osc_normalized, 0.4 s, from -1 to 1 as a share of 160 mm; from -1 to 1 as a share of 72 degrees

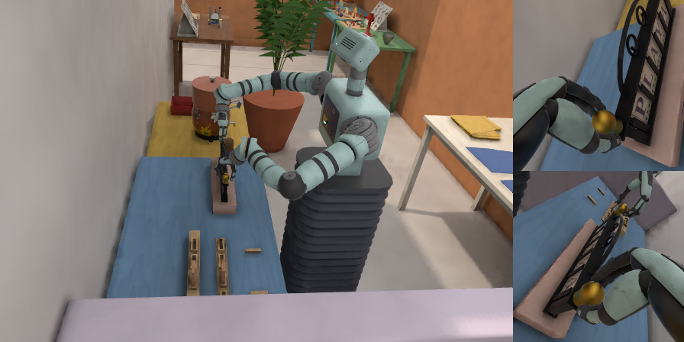R 468 -286 177, 0 0 -100, 13 99 0, 34, tips 12 16 104, 17 62 105, 4 63 105. L 470 37 176, -1 0 -100, -79 61 1, 33, tips 13 -16 105, 17 -62 105, 3 -62 106. Base. Camera 595 1384 1113, -15 -82 -55, -99 12 9

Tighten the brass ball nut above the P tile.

[0.003, 0.001, -0.003, 0.003, -0.005, 0.593, 0.17, 0.000, 0.000, 0.000, 0.000, 0.000, 0.000, 0.000, 0.000, 0.000, 0.003, 0.000, 0.005, 0.001, -0.004, 0.587, 0.18, 0.000, 0.000, 0.000, 0.000, 0.000, 0.000, 0.000, 0.000, 0.000, 0.000, 0.000, 0.000]
